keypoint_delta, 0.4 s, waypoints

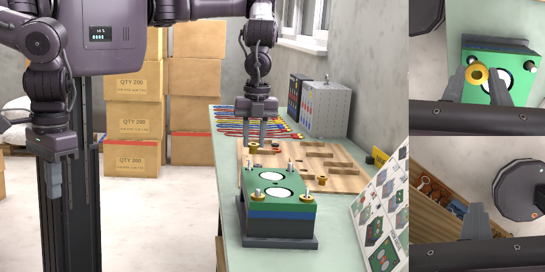R -275 324 776, 0 100 0, -73 0 68, 0. L 142 309 1121, 1 100 0, 100 -1 0, 31. Base. Camera 491, 1 26 97, 100 -3 0

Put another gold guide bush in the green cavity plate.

R500500500503500497496500503 L492502493490501500507501500 B500500500
